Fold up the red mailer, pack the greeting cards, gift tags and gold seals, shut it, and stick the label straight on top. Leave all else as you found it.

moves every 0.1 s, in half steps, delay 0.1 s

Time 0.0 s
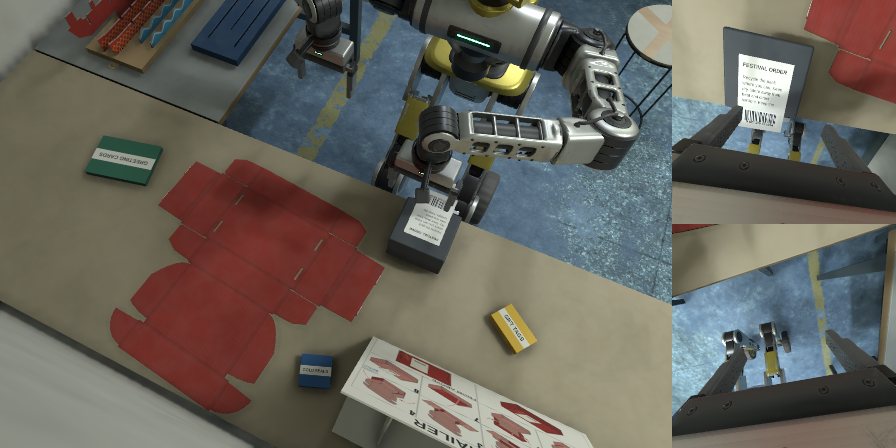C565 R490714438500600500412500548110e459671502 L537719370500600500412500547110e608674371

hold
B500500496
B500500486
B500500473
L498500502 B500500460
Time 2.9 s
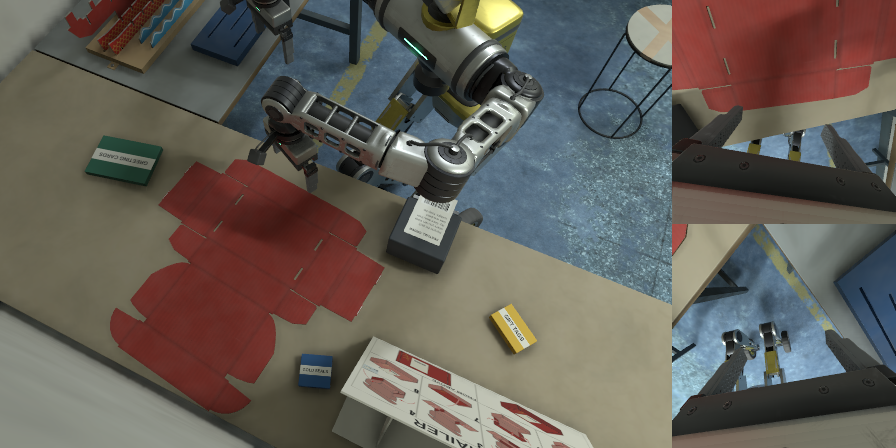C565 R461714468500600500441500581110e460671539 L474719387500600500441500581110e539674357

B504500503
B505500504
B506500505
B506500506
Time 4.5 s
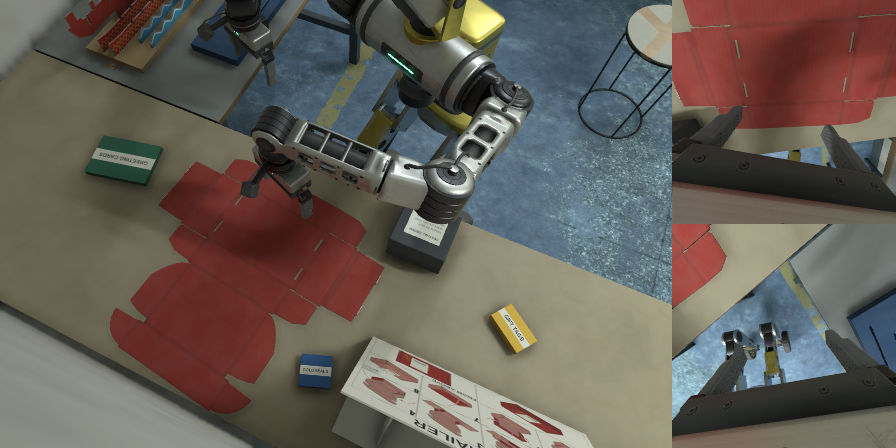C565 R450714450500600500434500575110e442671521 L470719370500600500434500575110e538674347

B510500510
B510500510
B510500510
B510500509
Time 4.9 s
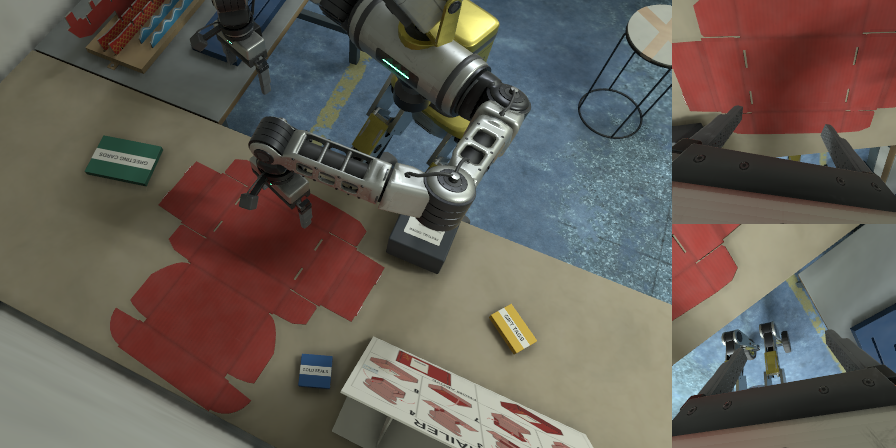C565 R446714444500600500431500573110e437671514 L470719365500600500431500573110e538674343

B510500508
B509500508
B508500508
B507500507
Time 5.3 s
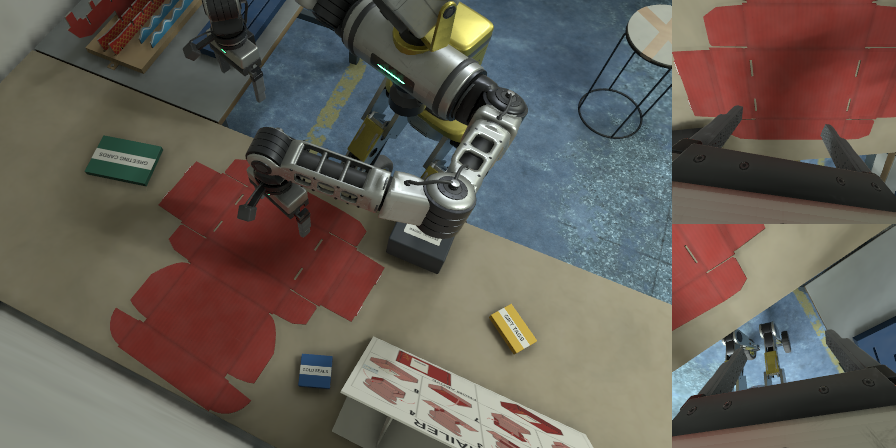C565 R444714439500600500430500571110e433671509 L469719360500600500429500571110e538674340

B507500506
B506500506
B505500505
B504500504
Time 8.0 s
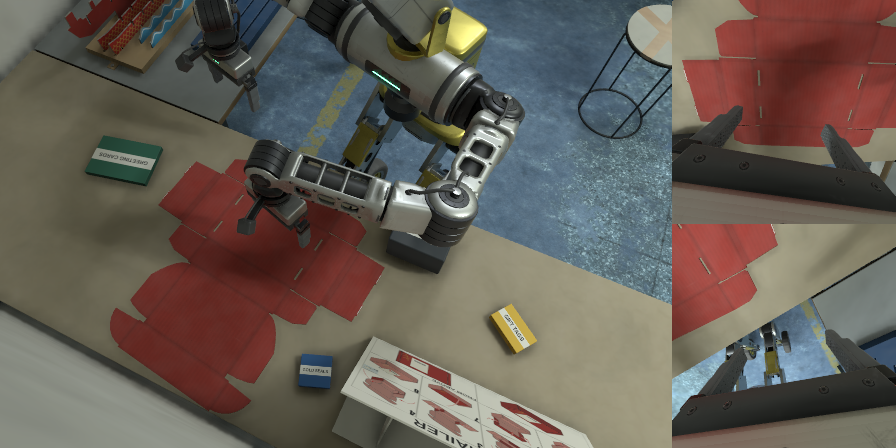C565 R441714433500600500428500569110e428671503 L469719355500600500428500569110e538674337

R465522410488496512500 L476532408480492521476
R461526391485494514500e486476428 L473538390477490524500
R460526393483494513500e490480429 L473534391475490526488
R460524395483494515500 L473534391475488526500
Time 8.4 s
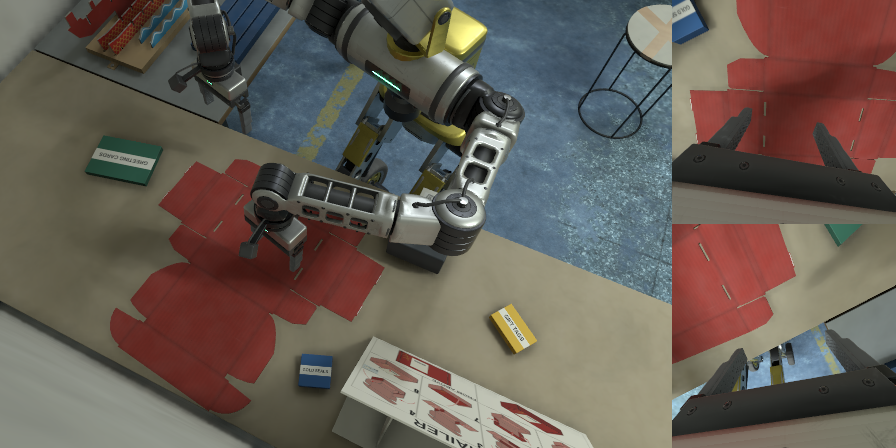C565 R435719415493599491425500567110e426666489 L464726337486598486424499565075e543678333

R460526393483496515500 L471536391475488526488
R460524393481496515500 L473534391475490526500
R460524395481494515500e499502429 L473532391473490526488
R460524393483494515500e501504427 L473532391475490526500
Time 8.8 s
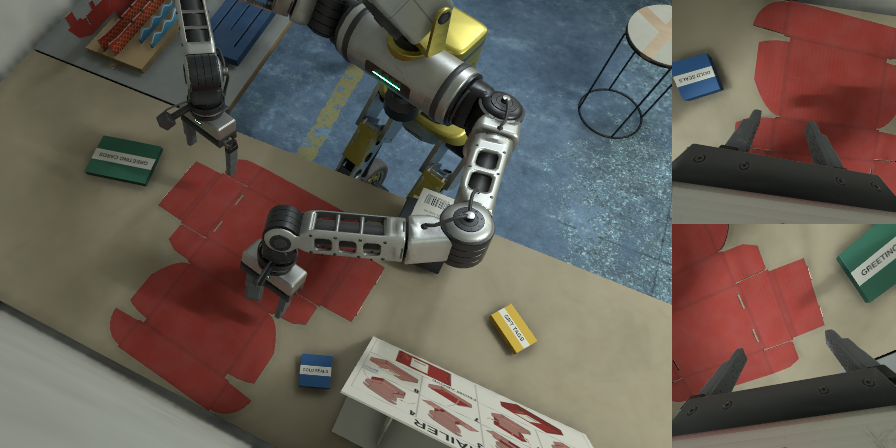C565 R427723395484597480423500564110e424666476 L459733316473591469420496559062e546683331

R460524393483494515500e501514425 L476534396475490526496
R460524393483494513500e505516426 L482538422482492519500
R460524393483494513500 L488540455490496512500
R460522395483494515500 L493524481493498507500
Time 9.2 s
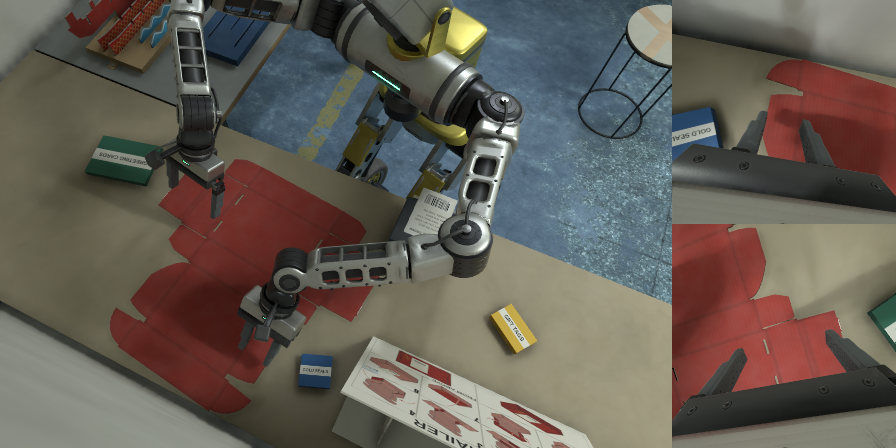C565 R418729368475591467420500560110e426670456 L454741294461578451416492554046e547691329

R460522395481496515500
R460522395481496515500 L500500500
R460524393483494515500
R460522393483494515500
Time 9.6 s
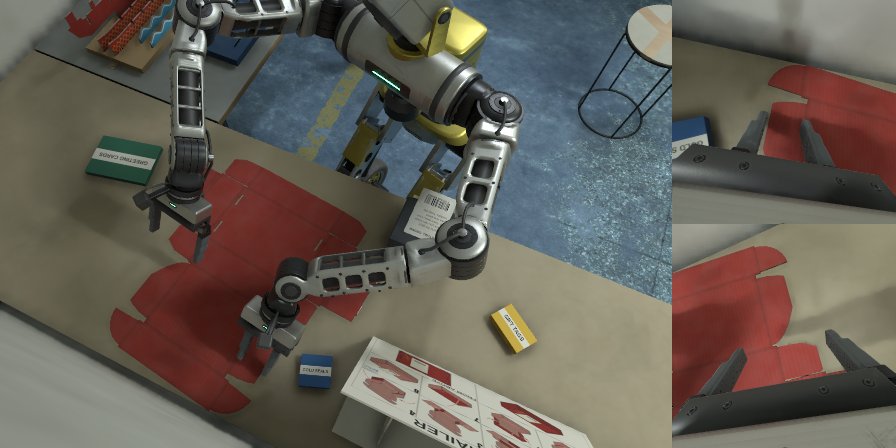C565 R410735346467583455418498557110e430678439 L454743292460576449416491554046e547692329

R461522398483494515500
R468528415486496512500
R477532437488498508500
R486530465493498507500
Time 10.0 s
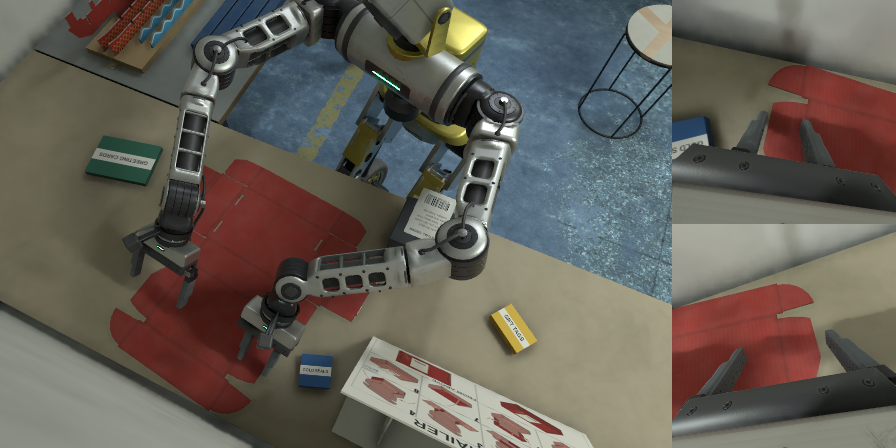C565 R403741326462575446416497554110e439690424 L454743292460576449416491554046e547692329

R496526489
R498520500
R500520500
R500520500
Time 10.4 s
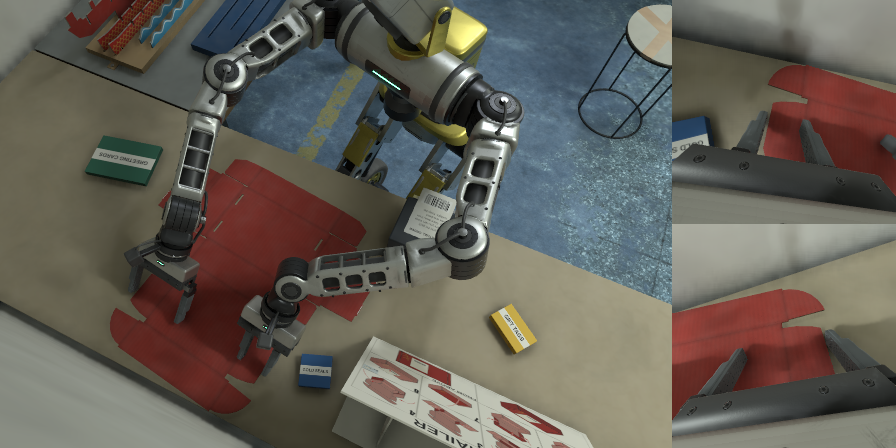C565 R402744323461572443416497554109e440693423 L454743293459576449416491554046e547692329

hold
hold
hold
hold
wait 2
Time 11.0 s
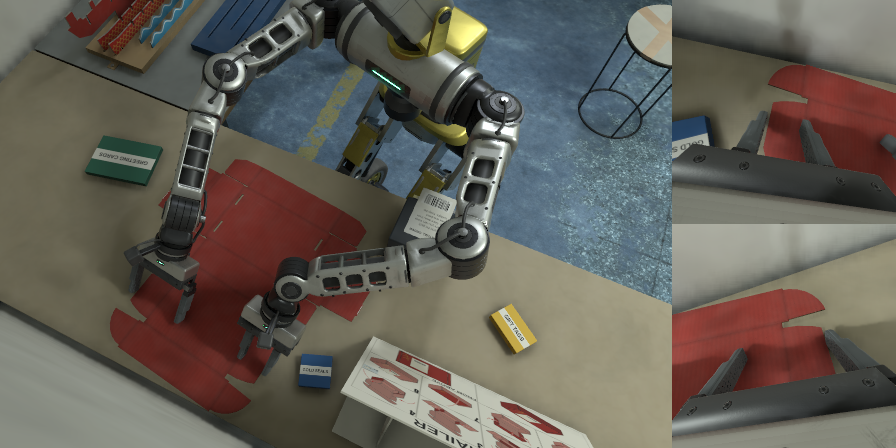C565 R402744323462572442416498554109e439693424 L454743293459576449416491554046e547692329

L496502497
hold
L498504498
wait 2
L506502503
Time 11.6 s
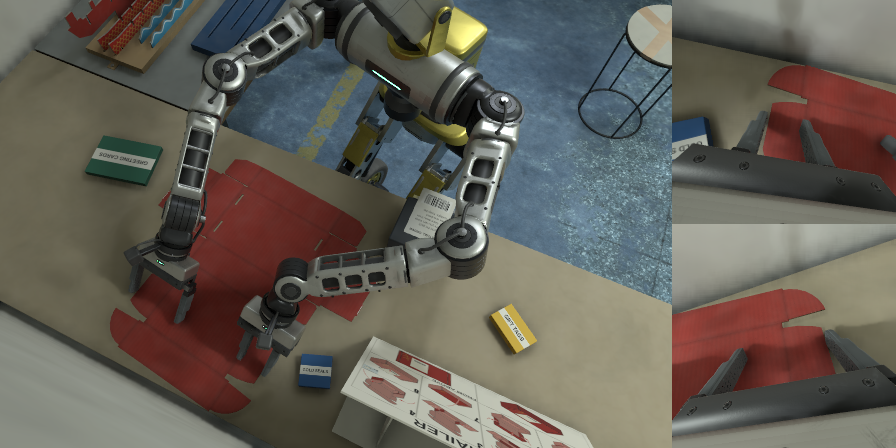C565 R402744323462572442416498554109e439693424 L454743292459576449416491554046e547692329

L511502506502498498500
L507506505
L499514504
L493514503
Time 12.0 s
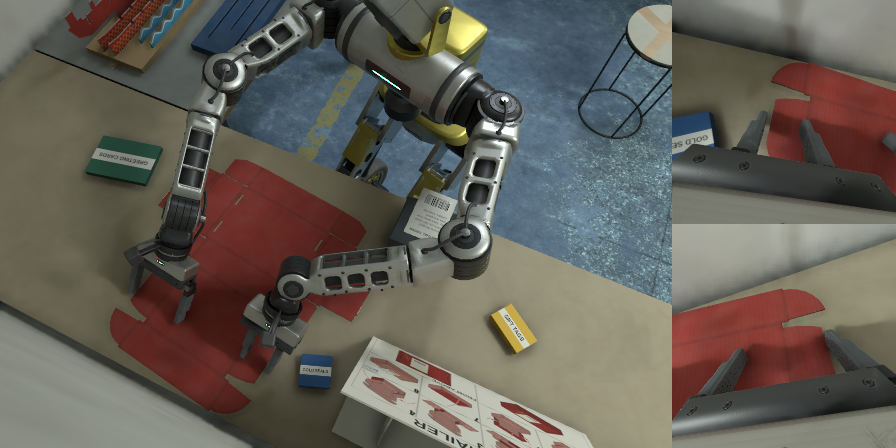C565 R402744323462572442416498554109e439693424 L455744294460577449416491553046e548692329

L489506504
L487502506
L487502506
L489496504
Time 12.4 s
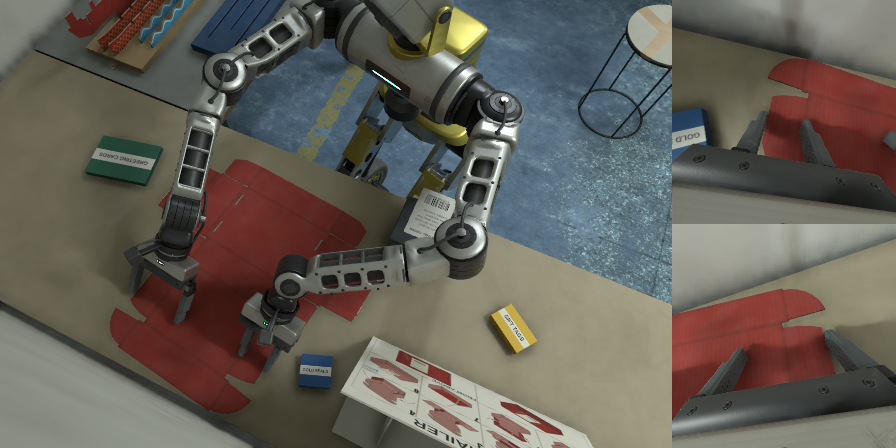C565 R402744323462572442416498554109e439693424 L454745294461577449416492553047e546692330

L489490504
L489484504
L489480506
L486478508
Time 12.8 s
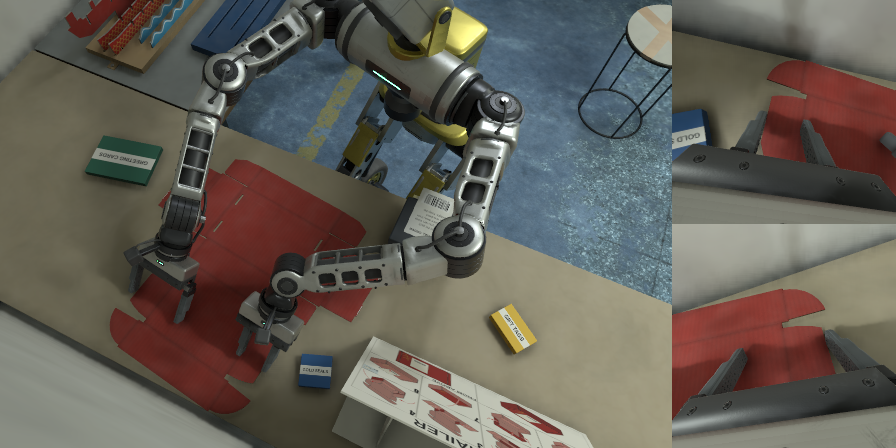C565 R402744323461572442416498554109e439693424 L453743294462577449415492552048e545691330

L484478509
L482478511
L484480511
L497494504
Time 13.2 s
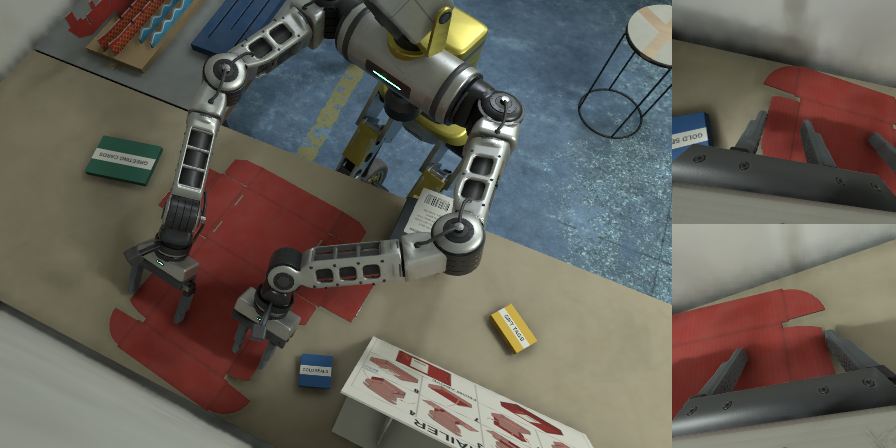C565 R402744323461572442416498554109e439693423 L452738295462577449415493552048e544689331

L512512492502502502500
L516532489
L514542488
L505532495
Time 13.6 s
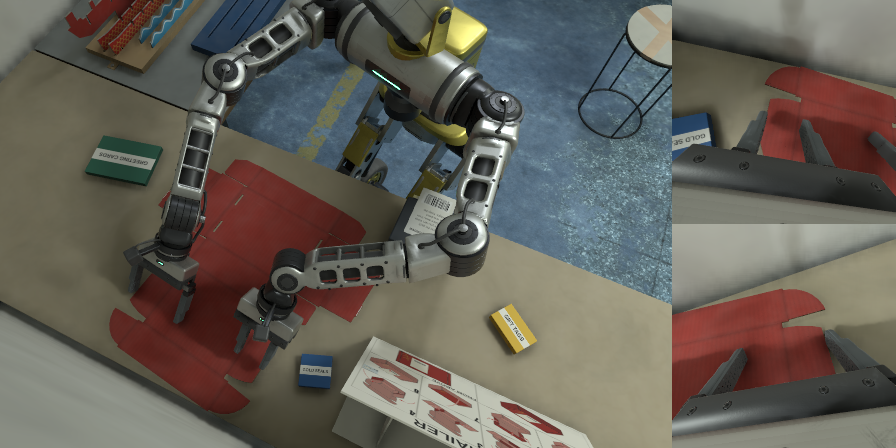C565 R402744323461572442416498554109e439693424 L454740294460577449416491553046e547690330

L496514501
L486492508
L482476509
L477470512
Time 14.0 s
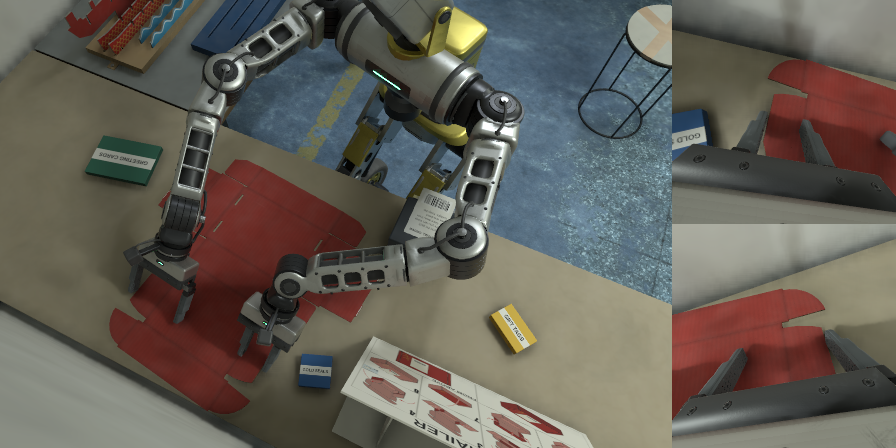C565 R402744323461572442416498554109e439693423 L453742295461577449416492553047e546691330

L473474515
R502520500 L466478520
L461484524
L459494527
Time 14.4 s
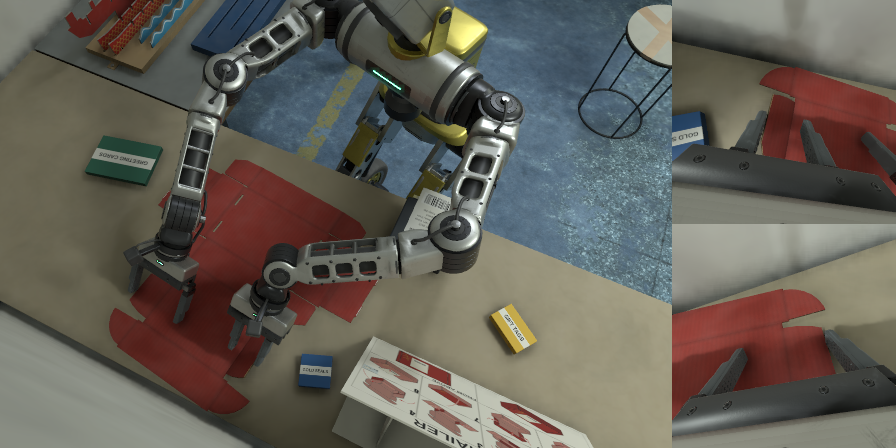C565 R402744323461572442416498554109e439693423 L449736297461576448415492552048e541688332

L461500526
R502520500506500501500 L466506522
L468508519
L470516519
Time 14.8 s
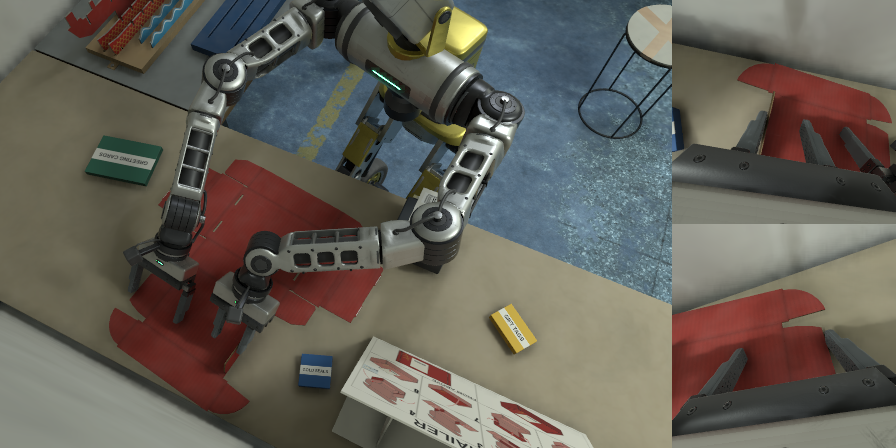C565 R402744323461572442416499554109e439693424 L441735302461577449416492553047e534689336

L471522517
L477528514
L484528509
L489528504
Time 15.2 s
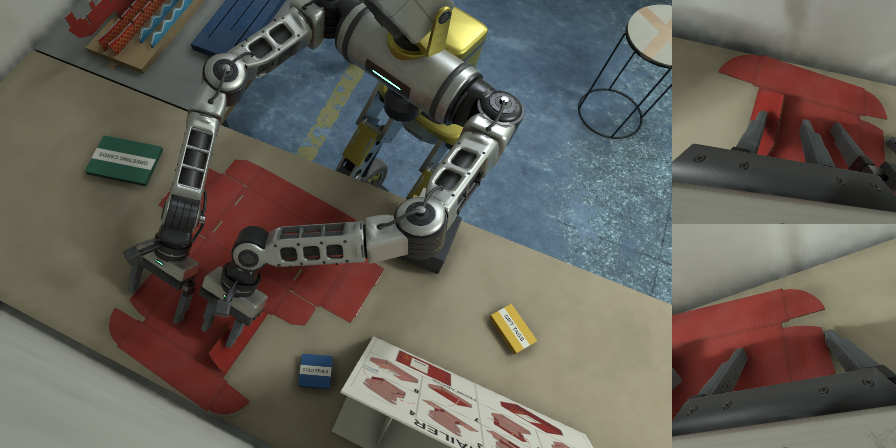C565 R402744323461572442416499554109e439693424 L436739305460576449416492553046e530691338

L491522503
L496514501
L498508500
hold
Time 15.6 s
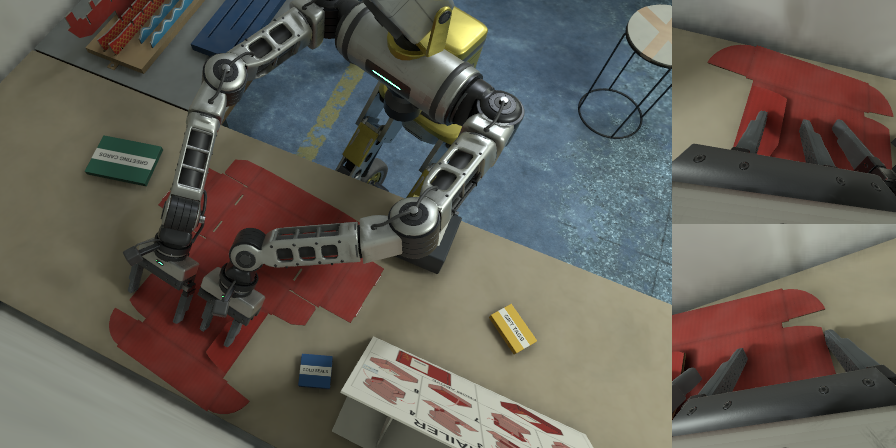C565 R402744323461572442416499554109e439693424 L435743306460576449416492553046e528693340

hold
L498470498
L501436496502500500516
R502518500 L508426487503500494500
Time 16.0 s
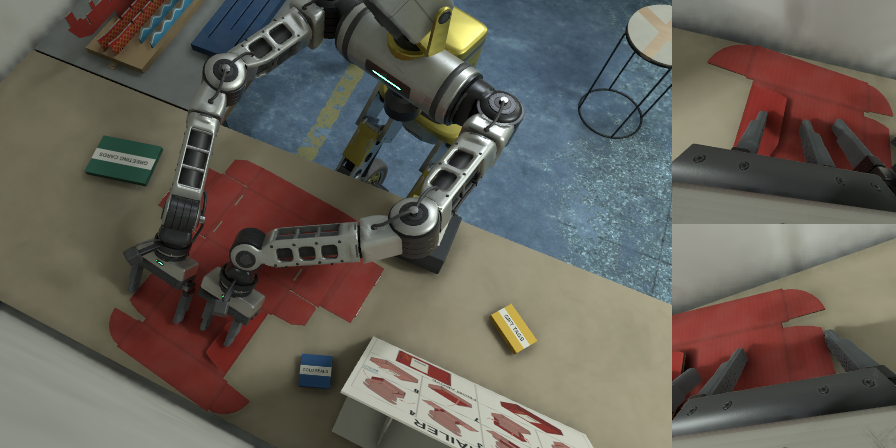C565 R402744323462572442416499554109e439693424 L435738306460577449416491553046e529690339

R502514500 L520440477504500487540
R502496500 L535468462508500479539
R499478504504500501500 L547498452511500473519
R483470525502500490500 L539524462510500479500
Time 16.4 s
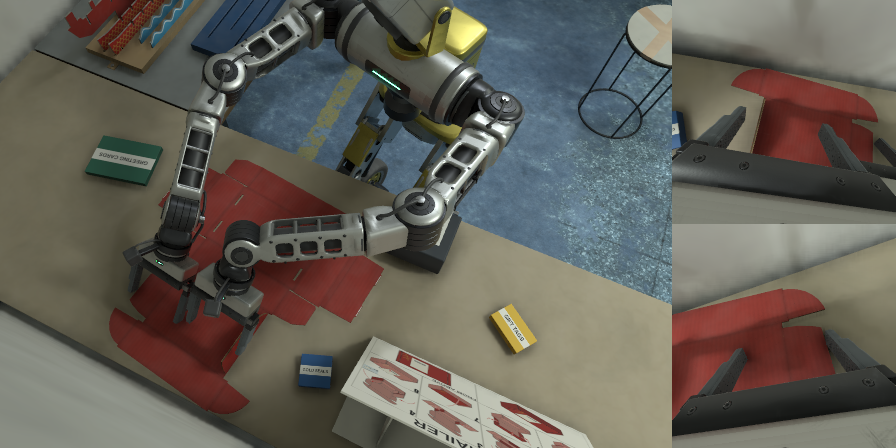C565 R402744323462573443416498554110e439692424 L441728300470583453415499553110e528685341

R467480549498498479460 L522536482504500489500
R470506541497498481460 L510544492
R484522522498500489460 L503544496
R497518508499500496474 L500546498500500500500
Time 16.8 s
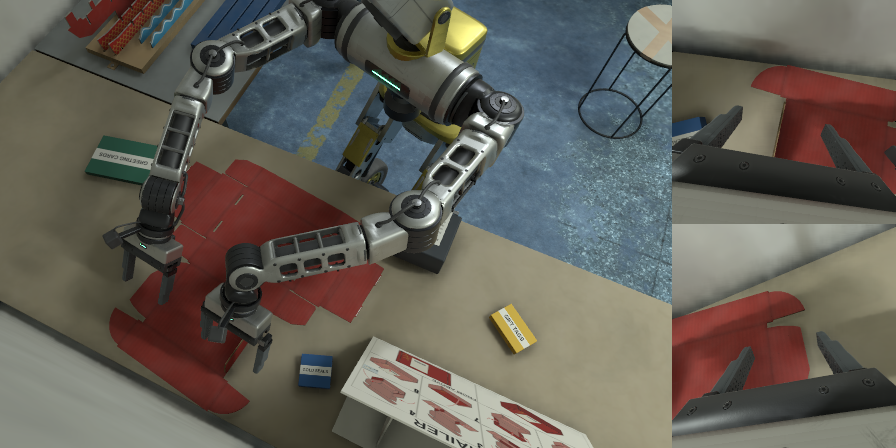C565 R397742330471576442416508553063e433692431 L445736296476587456415504553110e528689340

L500542500
L500536502
L500528500
L500522500
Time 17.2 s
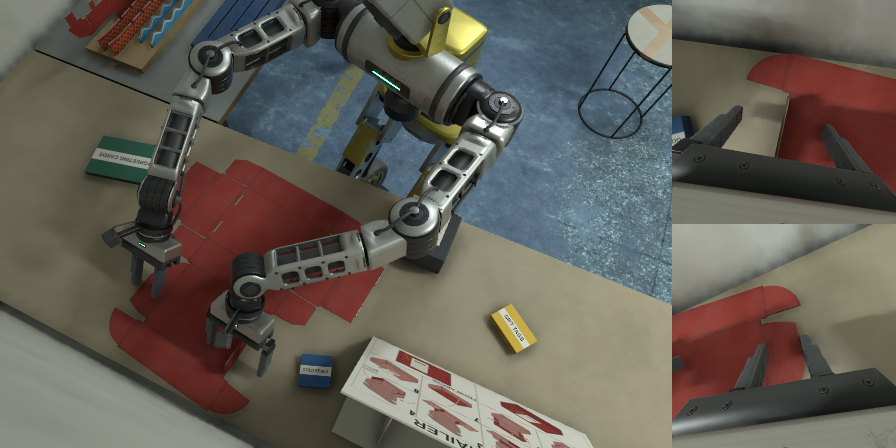C565 R396743331471576442416509553046e432692432 L445744296476587456415504553110e528693340

L500520500
hold
R498504498
hold
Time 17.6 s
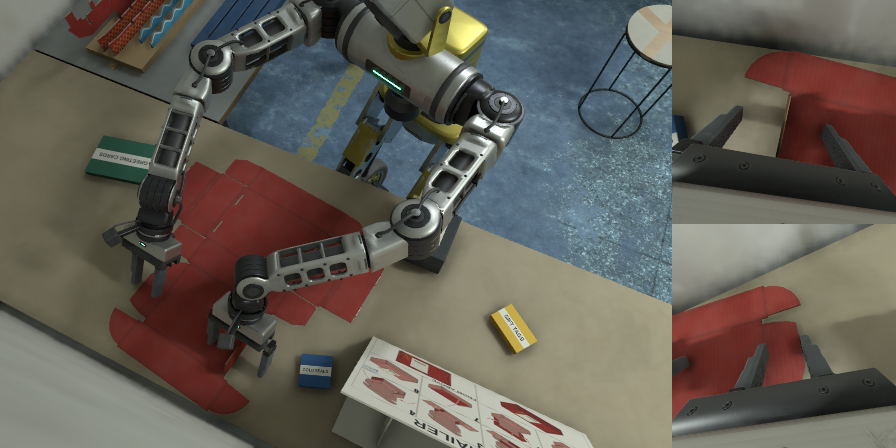C565 R396743331471576442416509553046e432692432 L445745296474586456416502553109e529693339

hold
R498502500 L500518500
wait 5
R496504497
hold
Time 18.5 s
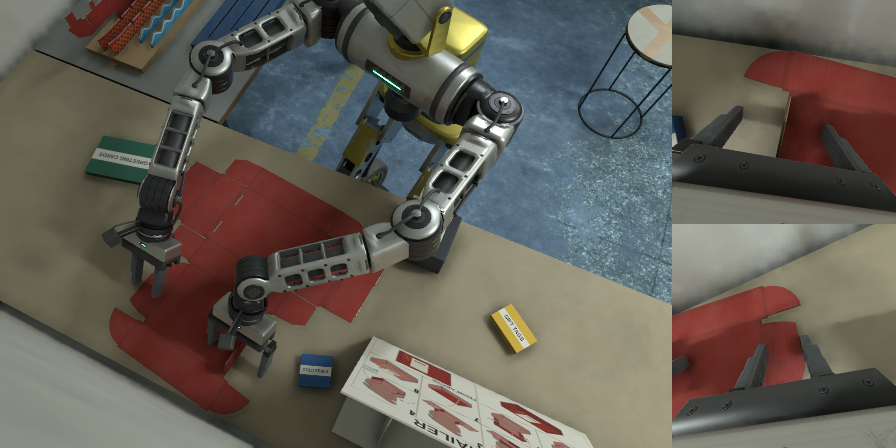C565 R396743331471576442416509553046e433693431 L445745296474586457416501554109e529693339

hold
hold
R498512498502502500500
R499518496
R503514494
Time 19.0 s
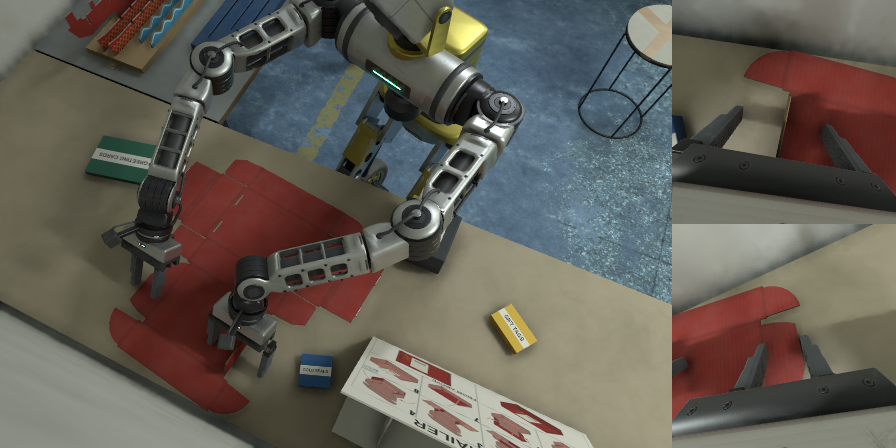C565 R396744331470576443416509554046e433694430 L445745296474586457416501554109e529693339

R505506493
R510506490
R512504490
R512500490
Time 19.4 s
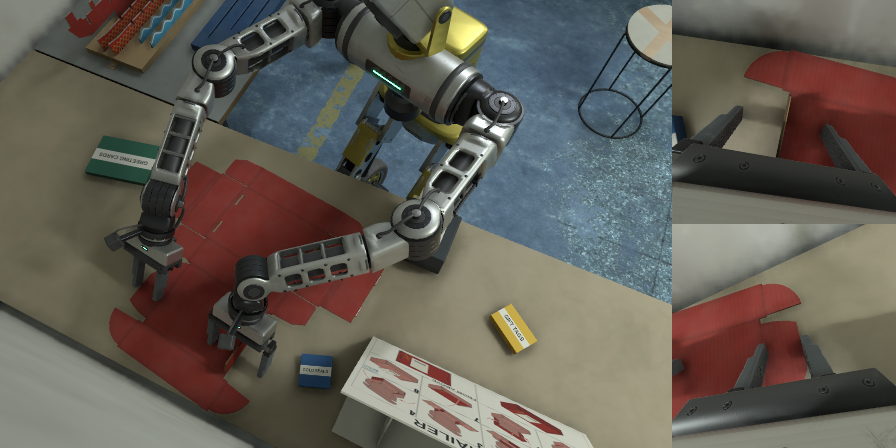C565 R397745330469576443417508555048e434693430 L445745296474586457416501554109e529693339

R512494490
R512486490
R514482488
R517478487
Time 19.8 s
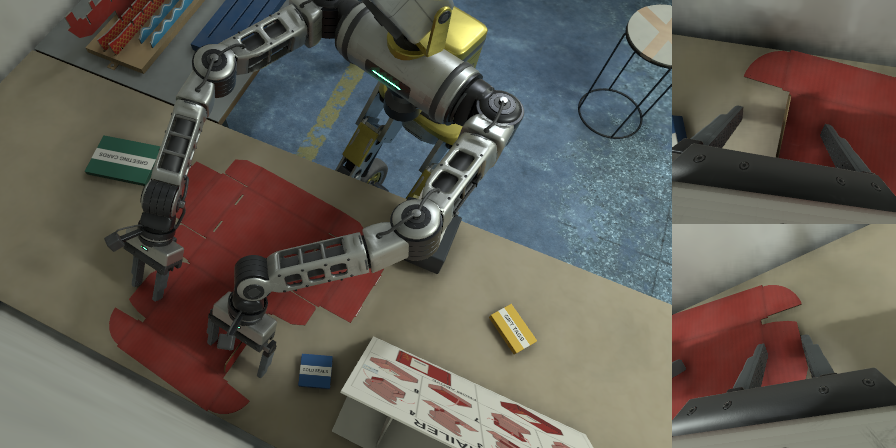C565 R397743330469577444417507555048e434692429 L445745296474586457416501554109e529693339

R519478485
R521478483
R521484485
R507496493
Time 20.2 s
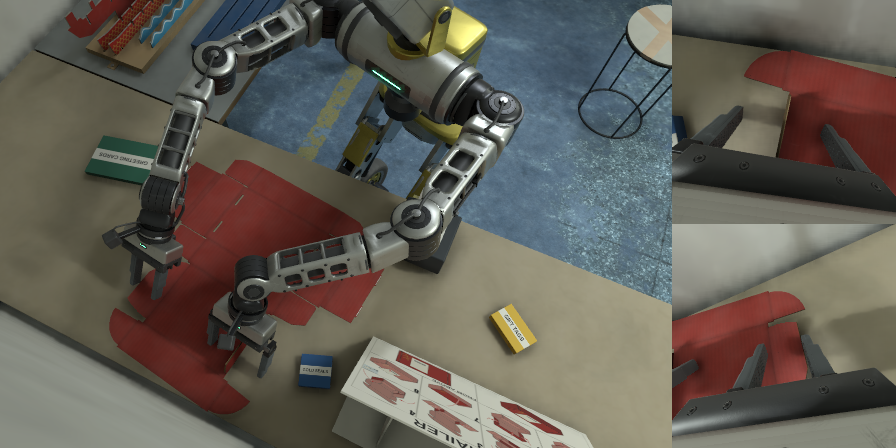C565 R398738329469576444417507555048e435690429 L445745296474586457416501553109e529693339

R493514503
R486534508
R486542508
R496534501
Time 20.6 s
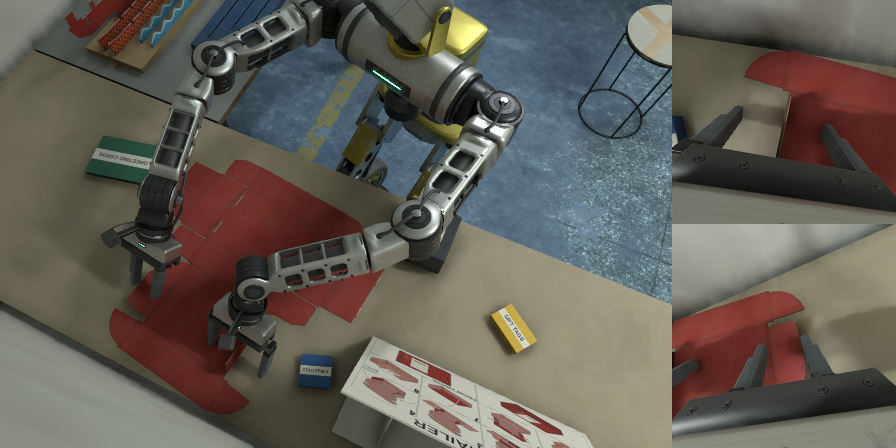C565 R397741330470576443416508554046e434693430 L445745296474586457415501553109e529693339

R503516494
R510492490
R517478487
R524472482
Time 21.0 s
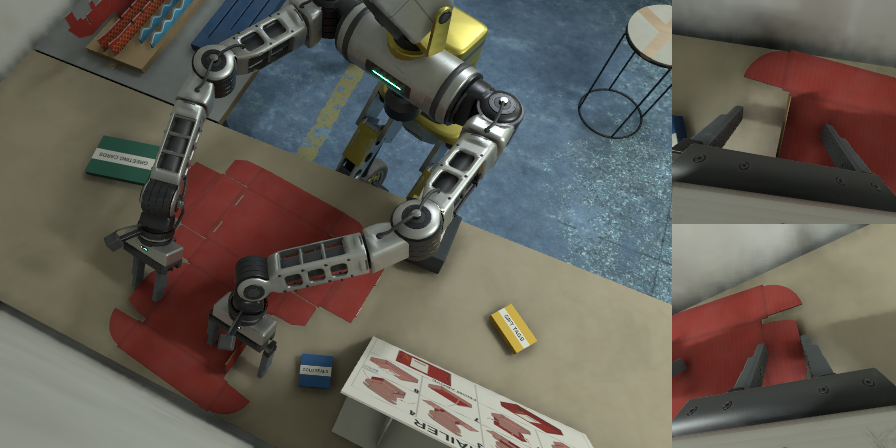C565 R397743330470576443417508555048e434692429 L445745296474586457415501553109e529693339

R530474479
R537480474
R542488471
R542496471
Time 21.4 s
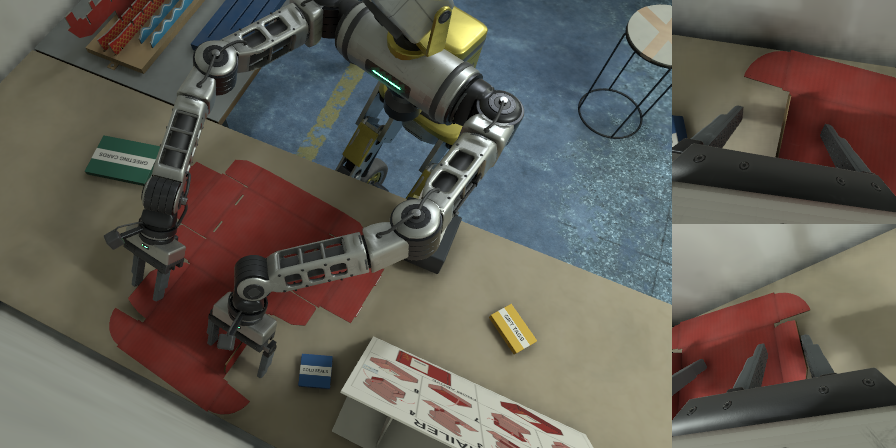C565 R402736326470576443417508555047e437689427 L445745296474586456415502553109e529693339

R535498474
R533504475e520492481
R531510477
R528516479
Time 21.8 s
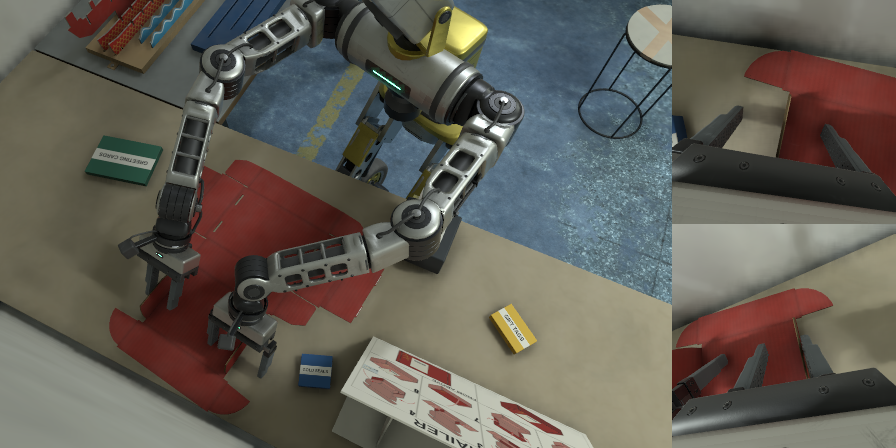C565 R409736322470576443417508555047e440688424 L445745296474586457415501553109e529694339

R526522480
R521526483
R516528489
R510528492
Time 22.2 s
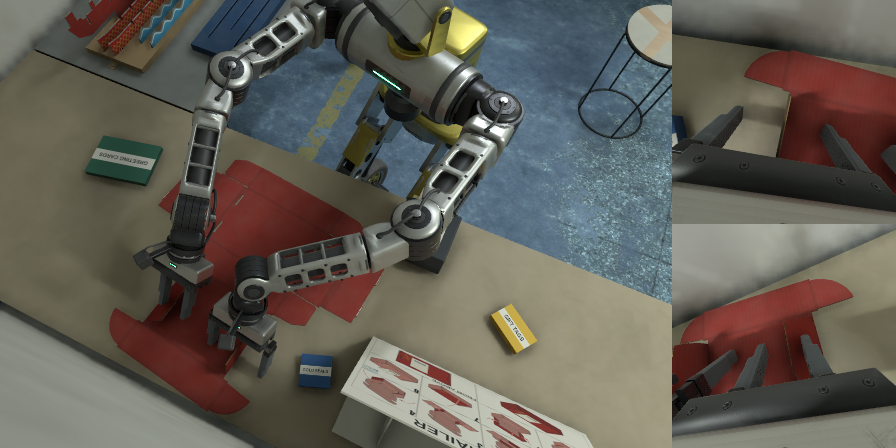C565 R415740318470576443417508554046e443690420 L445745296474586457415501553109e529694339

R507524495
R503514496
hold
hold
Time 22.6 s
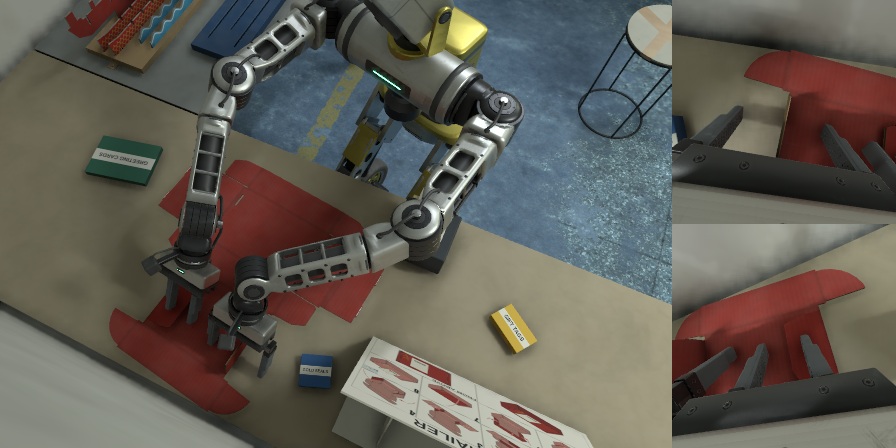C565 R416743318470576443416508554046e444691419 L445745296474586457415501553109e529694339

R498468498
R498434502502500498500
R494424521507500495500
R491442549514498490500 L500514502
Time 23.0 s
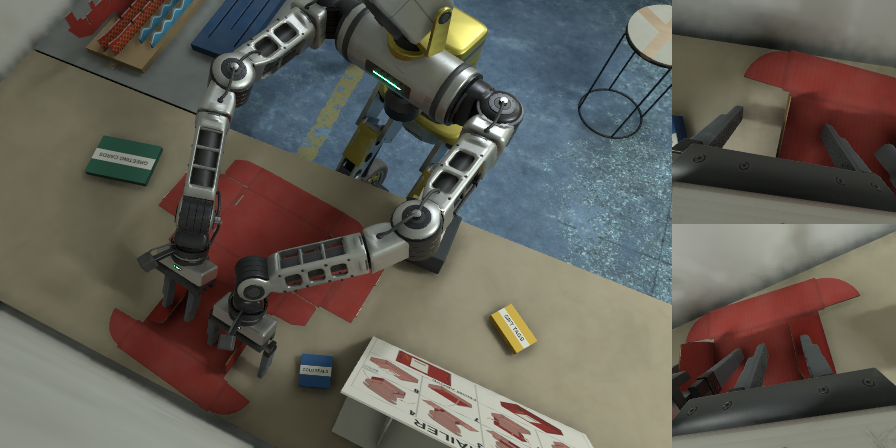C565 R416734318471577444416508554046e443686421 L445745296474586457415501553109e529694339

R486468577521498483500 L500496502
R484494599528498481500 L503480507501500494500
R484504611530496479500 L518476536510500490500
R486502613532496479500 L535486565521500483500
